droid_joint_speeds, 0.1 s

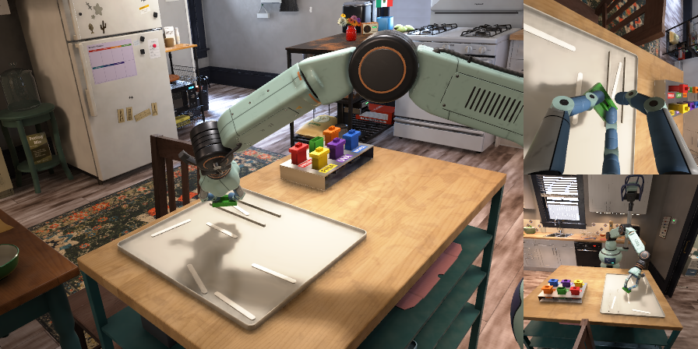R joints -23 59 58 125 -55 -17, 717 142 102, 48 -49 -73, -40 -86 32, 20, tips 0 -19 146, 14 8 145, -15 10 147. Torso joints 306. Base. Camera -30 792 574, 63 -66 -40, -74 -67 -6

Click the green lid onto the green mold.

[0.36, -0.45, 0.82, -0.66, 0.69, 0.17, 0.97, 0.000, 0.000, 0.000, 0.000, 0.000, 0.000, 0.000, 0.000, 0.000, 0.000, 0.000, 0.000, 0.00]
